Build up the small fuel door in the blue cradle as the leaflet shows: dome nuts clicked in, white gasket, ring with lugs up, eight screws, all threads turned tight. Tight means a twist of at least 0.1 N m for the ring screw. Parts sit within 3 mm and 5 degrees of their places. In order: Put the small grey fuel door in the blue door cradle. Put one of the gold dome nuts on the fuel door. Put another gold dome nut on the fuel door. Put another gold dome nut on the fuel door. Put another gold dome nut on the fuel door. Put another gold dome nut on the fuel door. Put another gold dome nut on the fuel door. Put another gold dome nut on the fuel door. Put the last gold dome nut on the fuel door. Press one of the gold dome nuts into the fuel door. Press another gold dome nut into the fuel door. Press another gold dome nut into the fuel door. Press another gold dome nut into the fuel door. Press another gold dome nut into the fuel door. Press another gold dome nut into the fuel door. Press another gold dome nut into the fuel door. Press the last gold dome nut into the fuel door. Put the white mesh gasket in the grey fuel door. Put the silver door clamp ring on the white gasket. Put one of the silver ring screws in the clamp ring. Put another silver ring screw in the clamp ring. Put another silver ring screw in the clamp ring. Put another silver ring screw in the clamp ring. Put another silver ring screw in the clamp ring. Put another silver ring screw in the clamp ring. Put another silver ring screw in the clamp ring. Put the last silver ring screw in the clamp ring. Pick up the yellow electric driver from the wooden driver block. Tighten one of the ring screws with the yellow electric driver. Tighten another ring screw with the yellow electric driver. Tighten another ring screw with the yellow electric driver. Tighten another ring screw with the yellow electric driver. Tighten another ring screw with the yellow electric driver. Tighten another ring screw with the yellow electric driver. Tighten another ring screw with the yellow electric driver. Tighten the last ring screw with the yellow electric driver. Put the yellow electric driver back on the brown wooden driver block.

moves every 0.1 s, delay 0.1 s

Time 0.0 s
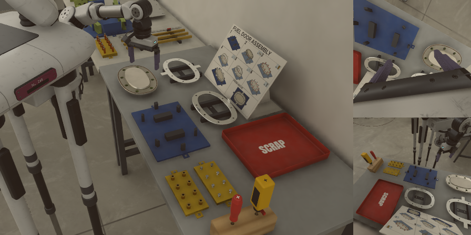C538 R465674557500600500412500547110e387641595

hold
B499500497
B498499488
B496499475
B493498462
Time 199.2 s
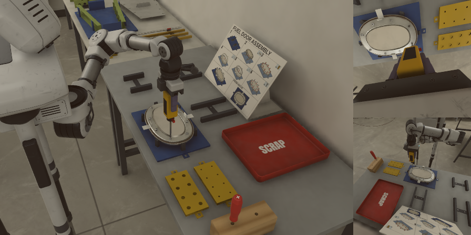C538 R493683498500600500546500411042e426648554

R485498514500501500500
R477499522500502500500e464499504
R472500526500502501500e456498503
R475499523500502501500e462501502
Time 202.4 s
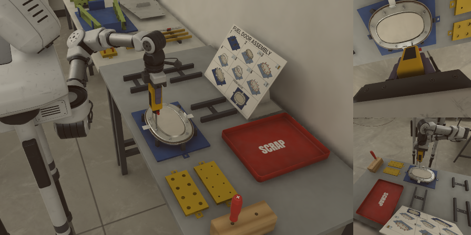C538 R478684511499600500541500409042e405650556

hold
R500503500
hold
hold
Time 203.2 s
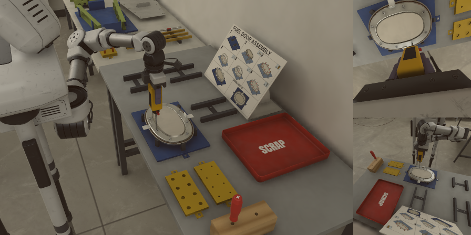C538 R478685511500600500540500408042e405650556

hold
hold
R500504500500501500500
hold
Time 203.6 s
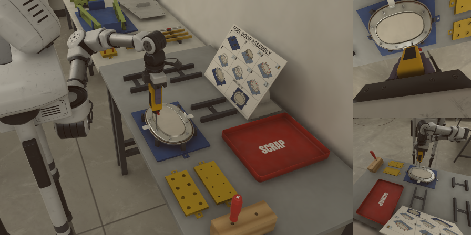C538 R478685511499600500539500408042e405650556

hold
hold
hold
hold
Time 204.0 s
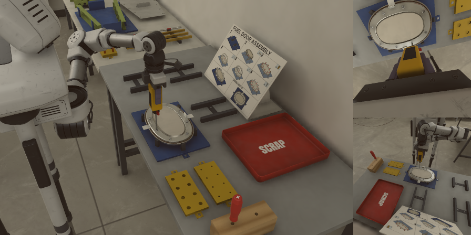C538 R478685511499600500539500408042e405650556

R500503500500501500500
hold
R500504500
hold
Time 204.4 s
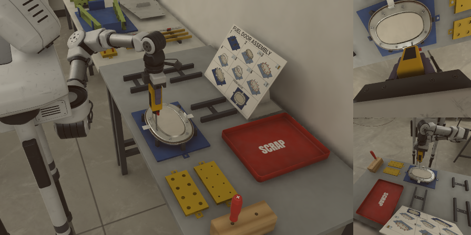C538 R478685511500600500538500408042e405650556

hold
hold
R501503500
hold
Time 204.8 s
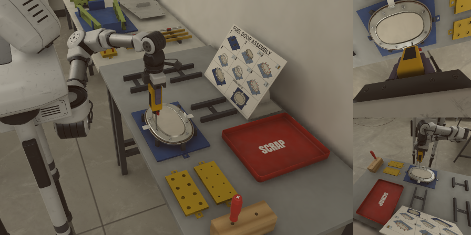C538 R478685511500600500539500408042e405650556

R500499500500500500500
hold
hold
hold
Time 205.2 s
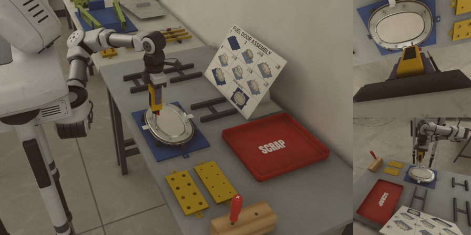C538 R478685511499600500541500409042e404650556

hold
R501499500500499500500
R500499500500497500500
R500496500500497499500
R500493500500498499500
R500491500
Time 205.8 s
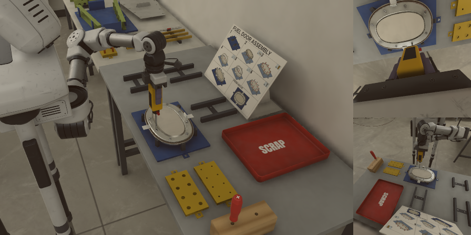C538 R478684511500600500544500410042e404649556

R499493501
R496496509
R493498519
R488499530500501500500e472499496
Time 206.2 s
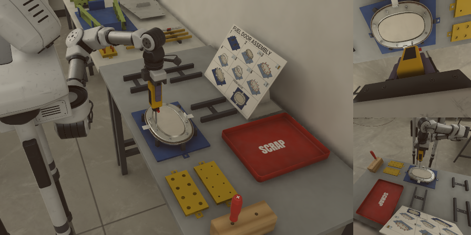C538 R477682514500600500544500410042e401650556

R485499536500502501500e466498494
R486499533e470496493
R491500524500501500500e478493492
R496499513e487492494
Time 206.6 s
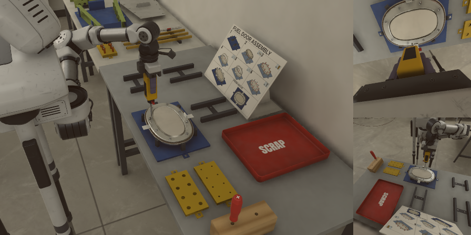C538 R472682527499600499543500410042e389648553

R498499504
hold
hold
hold
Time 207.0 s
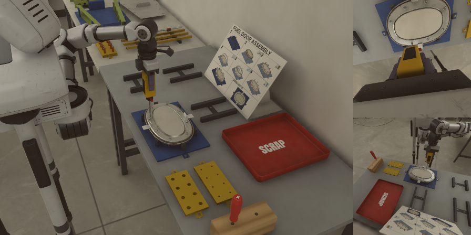C538 R471682529499600500542500409042e388647552

R499501499
R499503499
R499504500
R499504500
R499504500500501500500
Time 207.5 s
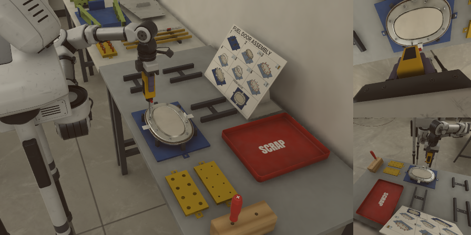C538 R471684529499600500542500409042e387648552

R500504500
hold
hold
R500504500
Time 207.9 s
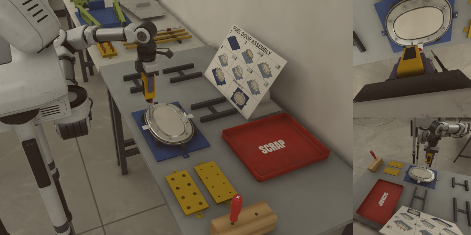C538 R471684529500600500542500409042e387648552

hold
R500503500500501500500
hold
R500504500
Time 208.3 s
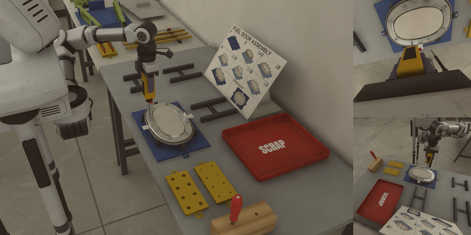C538 R470684529500600500541500409042e387648552

hold
hold
R500503500
hold
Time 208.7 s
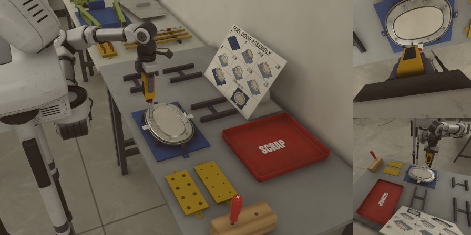C538 R470684529500600500541500409042e387648552

R500503500500501500500
hold
R500504500
hold
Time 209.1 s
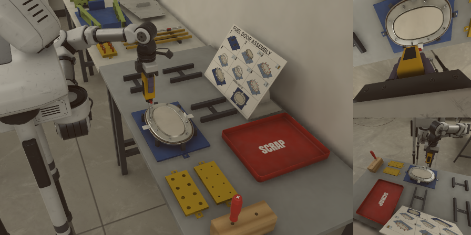C538 R470684529500600500540500409042e387649552

hold
R500503500500501501500
hold
R500504500
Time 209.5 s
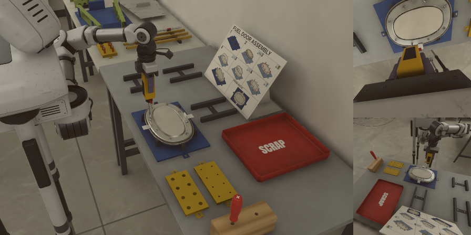C538 R471685529500600500540500408042e387649552

hold
hold
R500503500500501500500
hold
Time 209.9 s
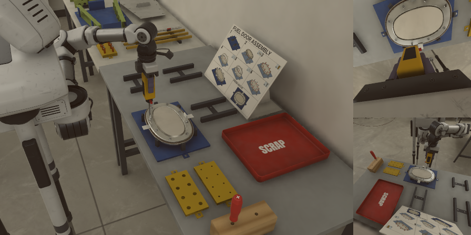C538 R471685529499600500540500408042e387649553

R500504500
hold
hold
hold
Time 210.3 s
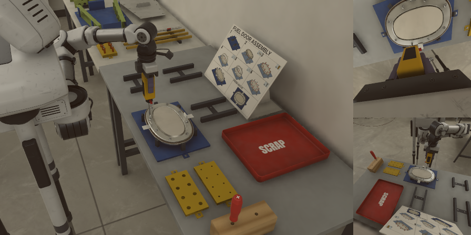C538 R470685529500600500539500408042e387649553

R500503500500501500500
R500504500
hold
hold
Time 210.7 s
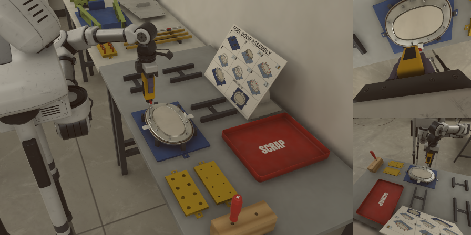C538 R470685529500600500538500408042e387649553

hold
hold
R500504500500501500500
hold
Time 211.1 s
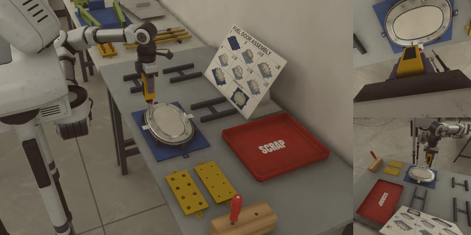C538 R470685529500600500538500408042e387649553

hold
hold
hold
R500504500500501501500
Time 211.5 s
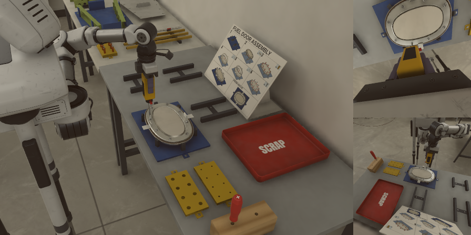C538 R470685529500600500538500408042e387649553

hold
hold
hold
R500499500500500500500
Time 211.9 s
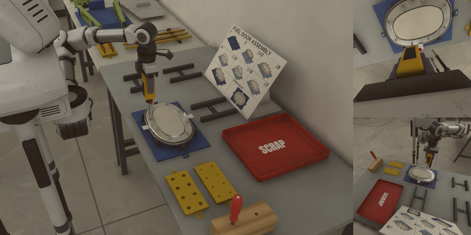C538 R470685529500600500539500408042e387649553

hold
hold
hold
hold
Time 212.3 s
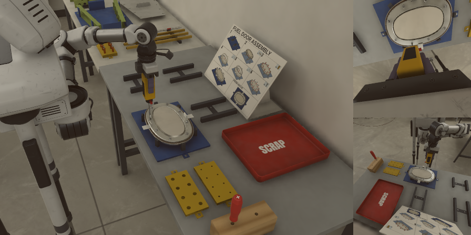C538 R471685529500600500540500408042e387649552

R500499500500500500500
R500499500500497500500
R500496500500497500500
R500493500500498500500
R500491500
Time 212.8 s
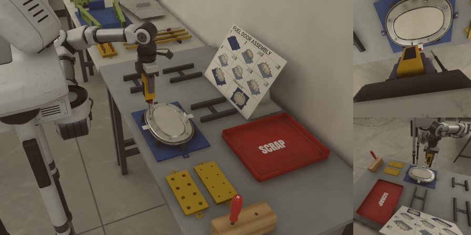C538 R471684529500600500543500410042e387648552

R500492502500499500500
R501495510
R501498520500500500500
R501500531500501500500
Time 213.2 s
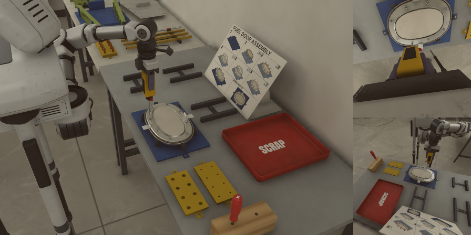C538 R471682532499600500544500410042e387648552

R502500538500502500500
R502500534e498499499
R501499525501501500500e496488494
R500498513e496488494
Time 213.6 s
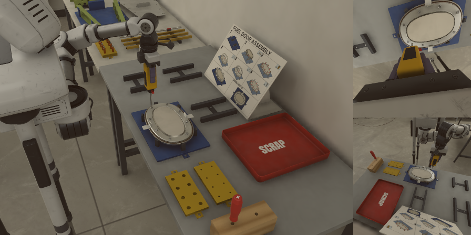C538 R471682546499600499542500409042e385648552

hold
hold
R500499500
R500500500
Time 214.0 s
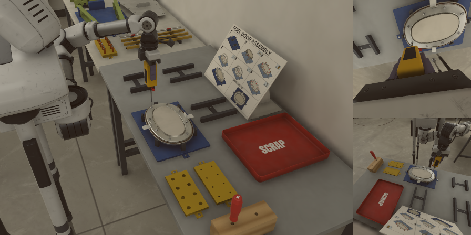C538 R471682548499600500542500409042e385647551

R499502500
R499503499
R499503499
R499504500500501500500
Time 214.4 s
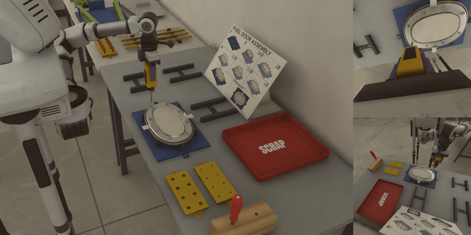C538 R471684548499600500542500409042e384647551

R500504500
R500504500
R500505500
hold
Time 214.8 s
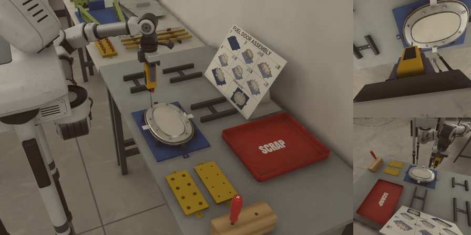C538 R471684548499600500541500409042e384648551

hold
hold
R500503500
R500503500499501501500
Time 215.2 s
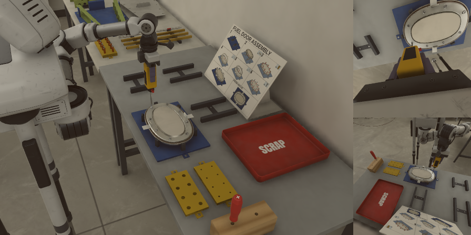C538 R471684548500600500541500409042e384648551

hold
R500504500
hold
hold
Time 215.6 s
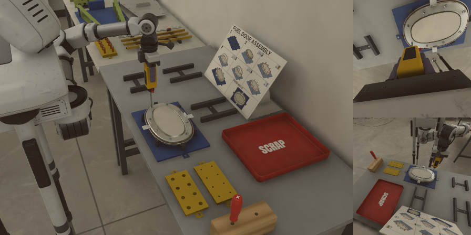C538 R471684548499600500540500408042e385648551

R500504500500501500500
hold
hold
hold
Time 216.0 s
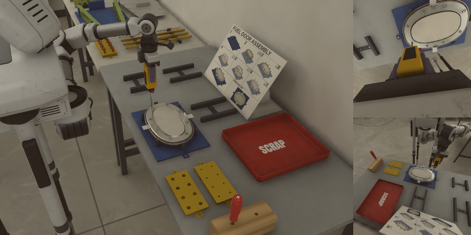C538 R471684548499600500540501408042e384648551

hold
hold
hold
R500504500499501500500
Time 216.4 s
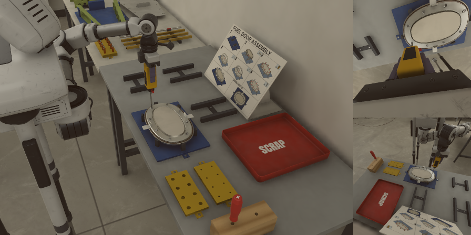C538 R471685548499600500540501408042e384648551

hold
hold
hold
hold
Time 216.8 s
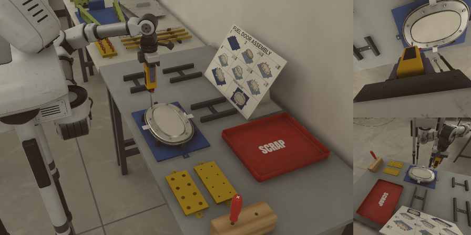C538 R471685548499600500539500408042e384648551

hold
R500504500
R500504500500501500500
hold
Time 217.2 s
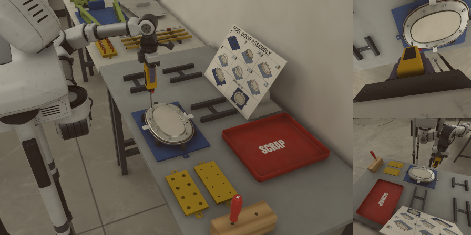C538 R471685548500600500538500408042e384648551

hold
hold
hold
hold
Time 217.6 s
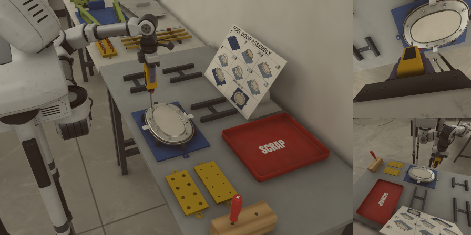C538 R471685548500600500538500407042e384648552

R500504500499501501500
hold
R500504500
hold
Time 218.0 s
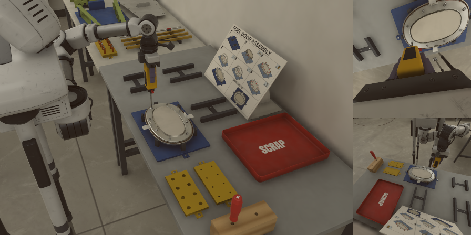C538 R471685548499600500537500407042e385649552

hold
R500504500500501500500
hold
hold
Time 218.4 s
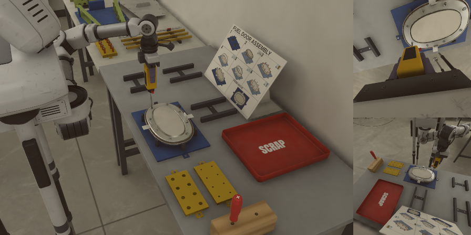C538 R471685548499600500537501407042e385649552

hold
hold
hold
hold
